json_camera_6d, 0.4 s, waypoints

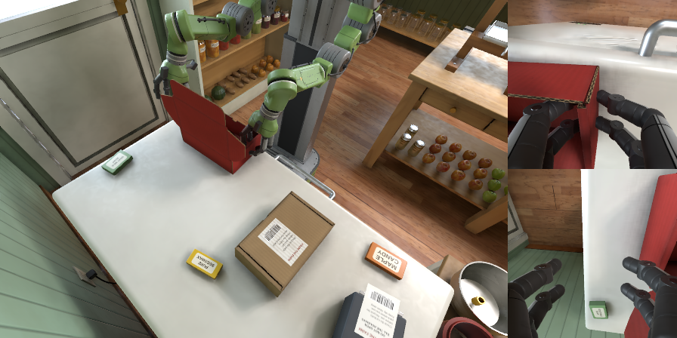R -290 -238 931, -31 67 67, 76 60 -25, 73, tips 19 -44 147, 18 45 147, -18 45 147, -18 -45 147. L -6 -72 909, -34 63 70, 75 63 -21, 5, tips 18 11 143, 18 -11 144, -18 -10 143, -18 10 144. Base. Camera 1623, 5 -59 -81
{"right": {"position": [-0.290, -0.238, 0.931], "rotation": [0.572, -0.432, 0.698, 0.759, 0.601, -0.250], "gripper": 0.073, "thumb": [0.019, -0.044, 0.147], "index": [0.018, 0.045, 0.147], "middle": [-0.018, 0.045, 0.147], "ring": [-0.018, -0.045, 0.147]}, "left": {"position": [-0.006, -0.072, 0.909], "rotation": [0.572, -0.452, 0.685, 0.748, 0.629, -0.210], "gripper": 0.005, "thumb": [0.018, 0.011, 0.143], "index": [0.018, -0.011, 0.144], "middle": [-0.018, -0.010, 0.143], "ring": [-0.018, 0.010, 0.144]}, "base": [0.000, 0.000, 0.000]}

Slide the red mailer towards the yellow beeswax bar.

{"right": {"position": [-0.441, -0.228, 0.941], "rotation": [0.627, -0.612, 0.482, 0.778, 0.527, -0.342], "gripper": 0.073, "thumb": [0.019, -0.045, 0.147], "index": [0.018, 0.045, 0.147], "middle": [-0.018, 0.045, 0.147], "ring": [-0.018, -0.044, 0.147]}, "left": {"position": [-0.008, -0.071, 0.909], "rotation": [0.572, -0.452, 0.685, 0.748, 0.629, -0.210], "gripper": 0.000, "thumb": [0.018, 0.005, 0.141], "index": [0.018, -0.002, 0.141], "middle": [-0.018, 0.002, 0.138], "ring": [-0.018, -0.005, 0.136]}, "base": [0.000, 0.000, 0.000]}
